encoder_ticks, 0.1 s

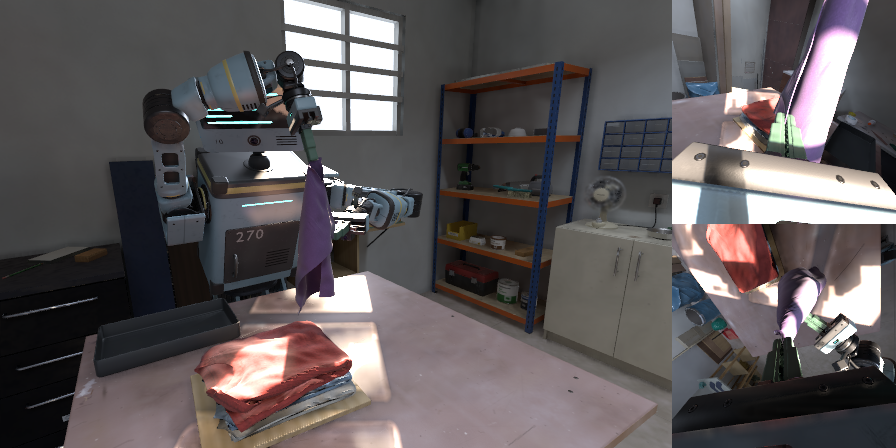R joints 163 10 -96 75 120 -94 168, 473 -2 1308, 32 8 -95, -93 22 -29, 2. L joints 102 55 -82 134 15 -25 69, 485 49 1111, 58 -80 -10, -81 -59 1, 2. Torso joints 424. Base. Camera 1205 -397 1330, -83 52 -22, 53 85 -2
3905,2166,961,2902,3418,984,3962,2,3214,2679,1120,3570,2220,1760,2838,2,424,0,0,2048

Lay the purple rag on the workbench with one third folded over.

3901,2164,967,2901,3410,979,3921,4,3247,2687,1098,3566,2256,1772,2822,2,424,0,0,2048
